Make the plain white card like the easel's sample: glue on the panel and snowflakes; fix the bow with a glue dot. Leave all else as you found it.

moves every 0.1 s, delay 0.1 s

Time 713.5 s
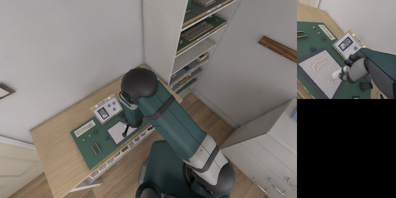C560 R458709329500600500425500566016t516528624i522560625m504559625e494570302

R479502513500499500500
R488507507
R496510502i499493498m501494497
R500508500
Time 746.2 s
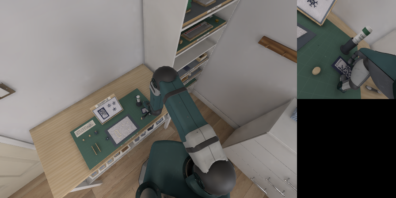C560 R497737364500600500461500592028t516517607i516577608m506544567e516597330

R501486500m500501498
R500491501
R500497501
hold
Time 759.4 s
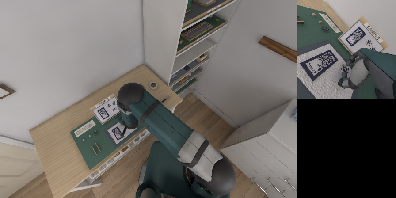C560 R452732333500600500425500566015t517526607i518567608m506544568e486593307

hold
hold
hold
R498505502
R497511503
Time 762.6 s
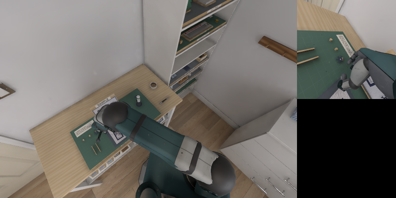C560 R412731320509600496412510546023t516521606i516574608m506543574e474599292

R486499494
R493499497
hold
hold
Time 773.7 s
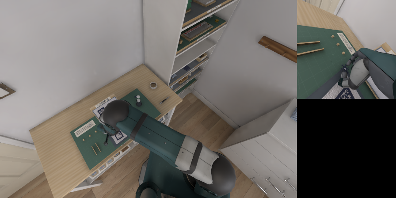C560 R425733320500600500413500550015t517526607i517567608m506544568e476597294

R543499523500509500500
R543500523500509499500t500502499i501496499
R544500523500509499500m500500499
R543499522500509500500
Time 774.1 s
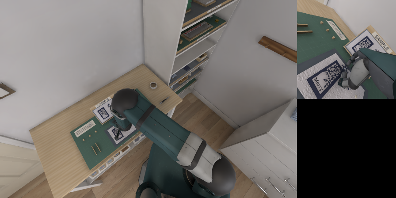C560 R441733328500600500420500560015t517526607i517567608m506544568e482594302

R541499521500509500500t500501499i500497499
R532499517500507500500t500502499i500496499
R522500512500505500500t500501499i500497499
R513500507500503499500
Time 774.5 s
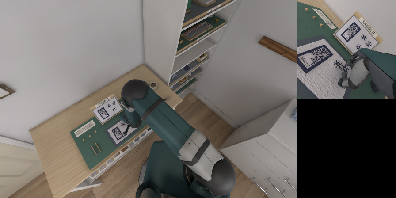C560 R457732336500600500428500570015t517526607i517567608m506544567e489592310

R507500504m500500501
hold
hold
hold
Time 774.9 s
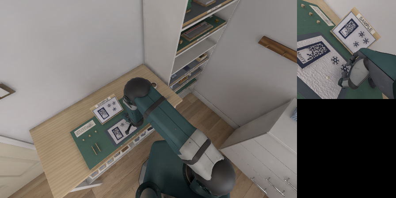C560 R461732338500600500430500571015t517526606i517567608m506544567e491592312

R499506502
R497512504
R498512504
R499509502
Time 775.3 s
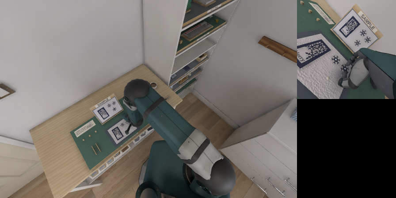C560 R460735339501600500430501571015t517526606i517567608m506544568e491595313

R500504500t500501500i500499500
Rt500499500i500501500
Rt500496500i500504500
Rt499494500i499506500
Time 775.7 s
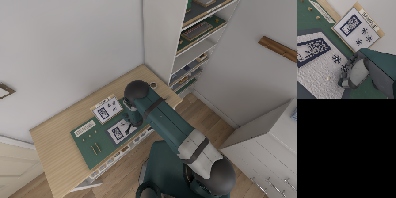C560 R460737339501600500430500571015t517525607i517567608m506544568e491597313

Rt499496500i499507500m500500503
Ri499506500m500500505
Rm500500505
hold
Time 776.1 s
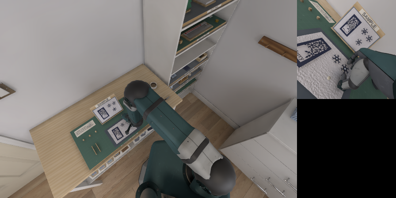C560 R460737339500600500430500571024t516520607i516575608m506544571e491597313

Rm500500502
hold
Ri500500499
Ri500499499
R500499500t499494502i499505502
R500493501t499489511i498513516
R501485504500501501500t499485516i499516518
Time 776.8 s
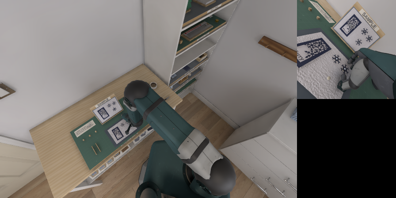C560 R460737339501600500430500571025t516519607i516576608m506544574e491597313

R502483517500503501500t499487514
R502485531500505500500t502492507i501506504
R503483542501507501500t501498502
R504481546501507501500t502499501
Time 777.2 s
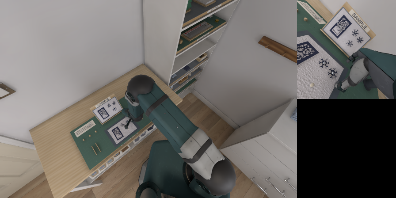C560 R461729348500600500434499575050t516502624i515593625m506544574e494591314

R504482549501507501500t501498501
R505485551501507501500t499498500i500499500
R505491553502506501500t498499500
R505497553502506501500
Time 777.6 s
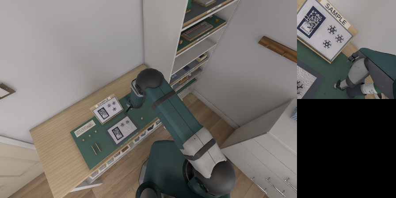C560 R462722370498600502443497582052t517501625i515592626m506544574e501589319

R505503552501506501500
R505508552502505501500
R505512550502505501500
R505513548502505501500
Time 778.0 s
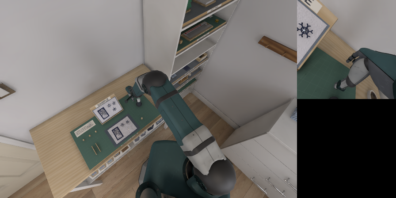C560 R463724390498600504449495586052t515501625i515592626m506544574e506598325

R504511537
R503508525501502500500
R502505514
R501502506
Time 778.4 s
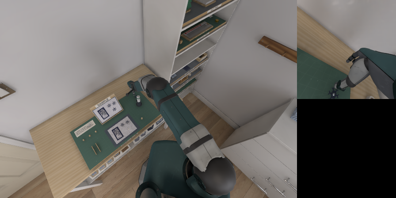C560 R465729407497600505454494589052t515501625i515592626m506544574e510611329

R501500502501500501500
hold
hold
hold
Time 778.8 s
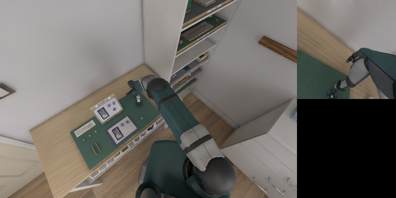C560 R465729408497600506454493589052t515501625i515592626m506544574e510613329

R499502492500499500500
R499504485
R499505484500499500500
R498506488500499500500
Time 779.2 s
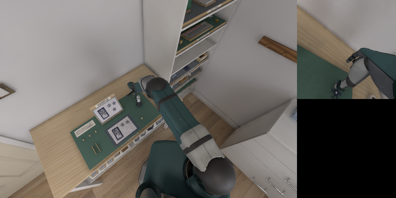C560 R465730404497600506454493588052t515501625i515592626m506544574e509611329

R498508493500499500500
R500508498
R504505504500501500500
R508503509500502500500
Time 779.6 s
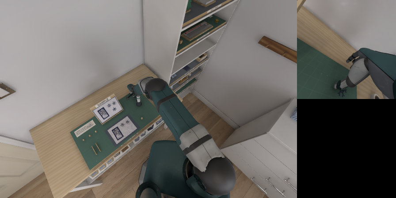C560 R464733402497600506453493588052t515500624i515592626m506544574e508612328

R509503511500502500500t498502500
R509503512500502500500
R510502512501502500500t497504500
R510501511501502500500
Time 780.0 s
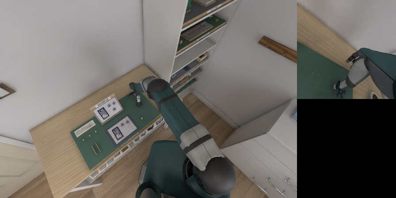C560 R468733407497600505456494589054t517499624i515592626m506544574e510614329

R505496505t497504500
R502490499t498505500i500497498
R509493491499500499500t501508495i500489486
R518501484497501498500t502512486i501487482
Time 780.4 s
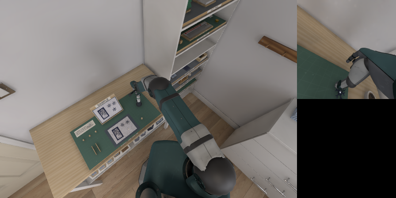C560 R470730408497600506457494590047t514504624i515589624m506544574e512613330

R520506483496502498500t501510483i501490485
R516507486496502499500t500508487i500498494
R509504492498501499500t500503494i500497499
R505502496499500499500t500503498i500497500
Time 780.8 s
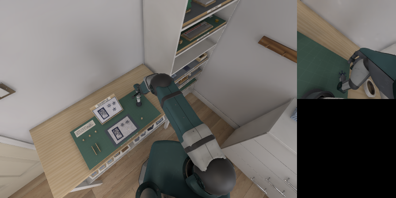C560 R478733401499600501459499591028t516517608i516577608m506544574e514608330

Rt500503499i500498499
Rt501510498i501492498m500500498
Rt500502499i500497499m500499500
Rt501506499i501492498m500500498
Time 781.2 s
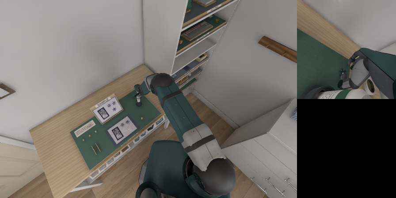C560 R478733400500600500459500591019t516523606i517571607m506544573e514608331

Rt500496501i499503501m500500501
Rt500497501
Rm500500502
hold
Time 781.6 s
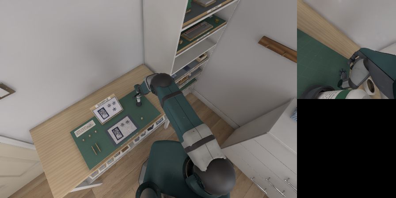C560 R478733400500600500459500591021t516521606i517572607m506543574e514608331

hold
R503507499
R506513499500501500500
R505513499
R502509500
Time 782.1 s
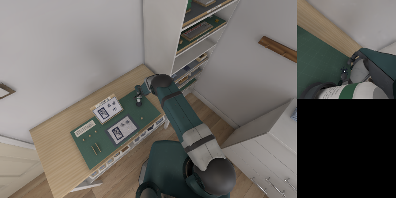C560 R480736400500600500459500591022t516521606i516573607m506543574e514610331

R501505500
hold
R500502500t501505500i501496501
hold
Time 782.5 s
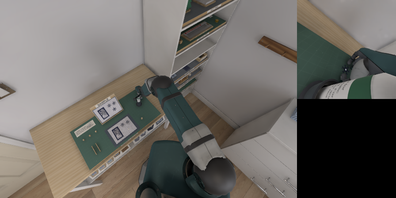C560 R480738400500600500460500591022t516521606i517573607m506543574e514612331

Ri501496501
Ri500496501
Rt500502500i500496501
R501502499i500496500
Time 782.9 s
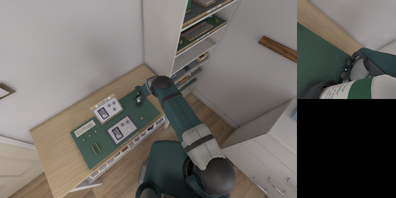C560 R480738400500600500460500591016t517525606i518569607m506543574e514612331

Rt500499500i500500501
Rt500500499i500498499m500500499
Rt500502499i500497499m500500497
Rt500503499i500496499
Rm500500497
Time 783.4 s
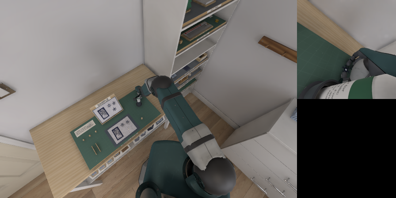C560 R480738400500600500460500591015t517525606i517567607m506543573e514612331

Rm500500497
Rm500500497
Rm500500497
R501498500
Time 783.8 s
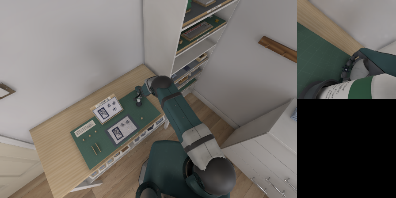C560 R480738400500600500460500591014t517526606i517567607m506544569e514612331

R501494500m500500497
R500488500
R500486499
R500490500m500501498
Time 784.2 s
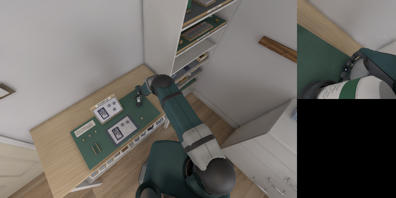C560 R480737400500600500460500591014t517526606i517567608m506544567e515609331

hold
hold
hold
R489493501500498500500
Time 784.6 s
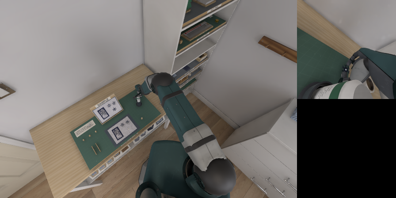C560 R480733400500600500460500591015t517526606i517567608m506545564e515607331

R476486502500496500500
R464479500500495500500
R459477494500494500500
R465483477500493500500
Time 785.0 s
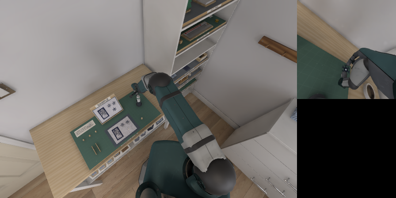C560 R471728400500600500455500589015t517526606i517567608m506545564e511605329

R477491459500493500500
R489499449500494500500
R497505446500494500500
R501508445499495500500
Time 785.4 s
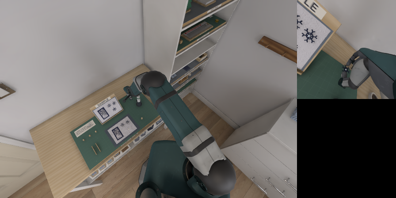C560 R460723389500600500447500585015t517526606i517567608m506545564e504596324

R502508445499495500500
R502508446500494500500
R503509445500494500500
R503509445499493500500
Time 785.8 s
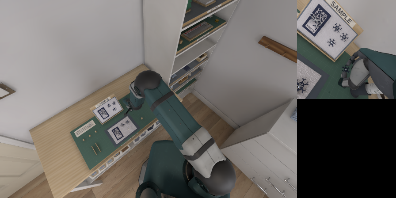C560 R461727362500600501439499579015t517526606i517567608m506545564e499591319

R503508446499493499500
R502508446499492500500
R502508448499492500500
R502507459499494500500
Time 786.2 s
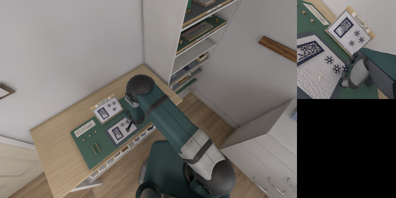C560 R463730339500600500431500572015t517526606i517567608m506545564e492590313

R501505471500495500500
R500502483
R500501492
R499500497499500500500
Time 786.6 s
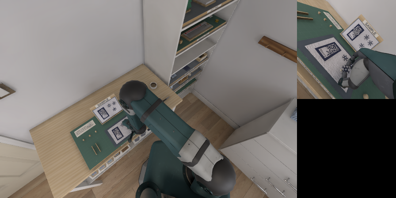C560 R464732325500600500426500567015t517526606i517567608m506545564e488591309

R499500499
hold
hold
R498506502
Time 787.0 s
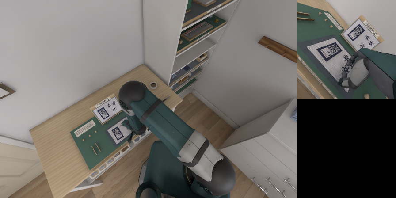C560 R463732325500600500426500567015t517526606i517567608m506545564e488591308

R495512503
R496512502
R499509501i501497499
Rt500501500i500499500
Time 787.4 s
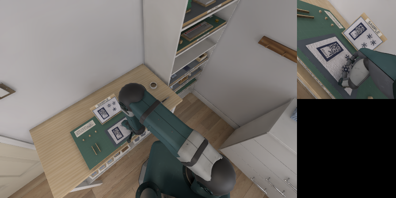C560 R462736326500600499426500567015t517526606i517567608m506545564e487595308

R500501500t500499500i500501500
Rt499496500i499503500
Rt499494501i499506500
Rt499495500i499507500m500499504
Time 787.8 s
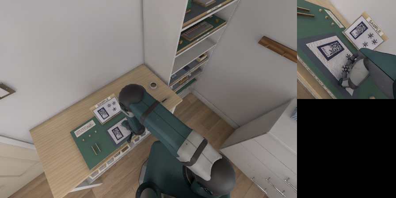C560 R462737326500600500426500567016t517525607i517568607m506545564e486596309

Ri499507501m500500506
Ri499505500m500500506
Rm500500506
hold
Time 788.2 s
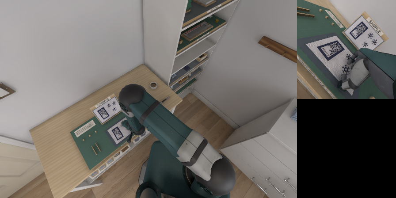C560 R462737326500600500426500567024t516520607i516574607m506544570e486596309

Ri500501501
Ri500500501m500500501
Rm500500501
R501499500t500504500i500496501
R501493500t501504500
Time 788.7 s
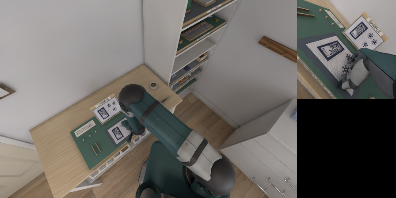C560 R462737326500600500426500567025t516520607i516575607m506544574e487596309

R503487503i501495500
R513488510501503499500i501495500
R523493519501505499500
R532496526502507499500t500502500
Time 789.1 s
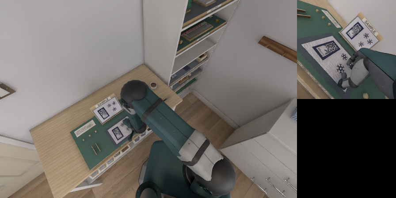C560 R466733329501600500428500569018t517524607i517569608m506544574e489592310

R537496530502509499500t500500499i500498499
R540496532502510498500t500506498i501492497m500500498
R541496532502509498500t500501499i500498499m500499500
R541496533502509498500t500506499i501495498m500500498
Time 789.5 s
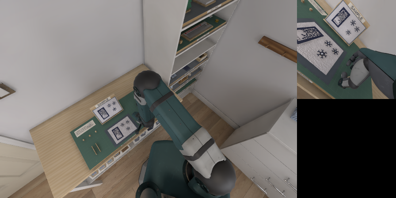C560 R479731340502600502436500577014t517525606i518566607m506544574e499591319

R541497533502510498500t500499501i499504501m500500501
R541499533501509497500
R541501533501509497500
R542502533502509497500
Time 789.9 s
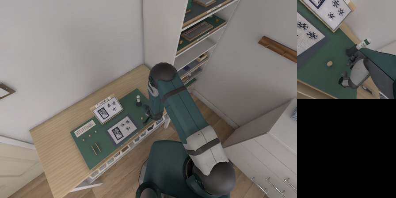C560 R499730355507600504449500586013t517527606i517566607m506543574e513589327

R542503532502508498500
R541505532501508497500
R541506532501507497500
R541507532501507497500
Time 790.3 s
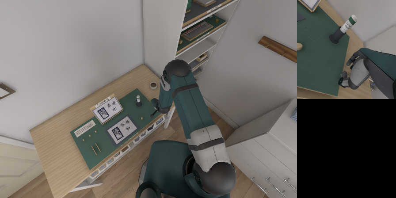C560 R516732369511599505460500592013t517527606i517567607m506543574e526591332

R541508532501507498500
R540507531501506498500
R538507529501505498500
R530505523501504498500
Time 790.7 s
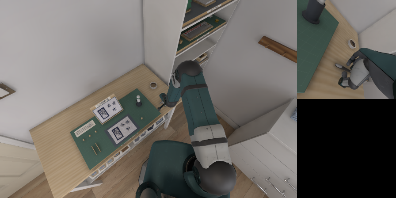C560 R533736383515599504469501595013t517527606i517567607m506543574e538596336

R521504515501503499500
R512502508
R506500504
hold
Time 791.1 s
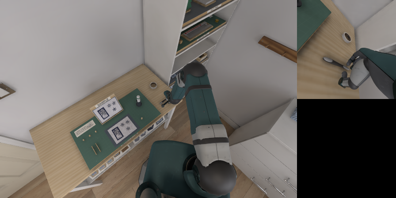C560 R540737388516599505473500596013t517527606i517567607m506543574e544599337

R501500500500500500500
hold
R500500500
R499501501
R498507507
R497513512500499500500
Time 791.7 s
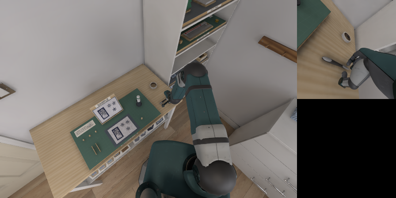C560 R541737389517599505473500596013t517527606i517567607m506543574e545600337

R497513510
R498510505t500505500i500496500
R499507501500502501500
R500504500500504503500i500496500
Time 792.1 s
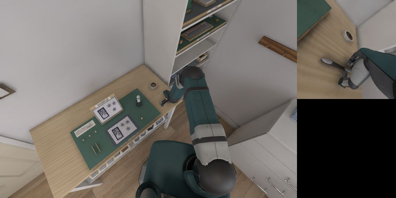C560 R540742393517598505472500596013t517527606i517567607m506543574e544606338

R501502501499507505500t500499500i500499500
R501501500499509507500t501504498i501494498m500500498
R501500500499509506500t500499499i500498499m499500500
R501500500499507505500t501506497i501493497m500500498
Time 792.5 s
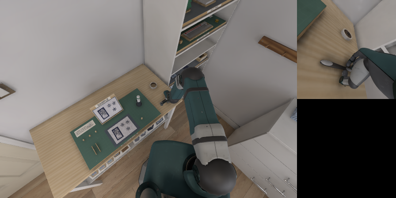C560 R540744393511599502480500598008t517530606i518563607m506543574e545607338

R500501500499504503500t501511495i502489495m500500497
Rt502516493i503485492
Ri503487493m500500497
R500501500500500500500t502515493i503485492m500500497
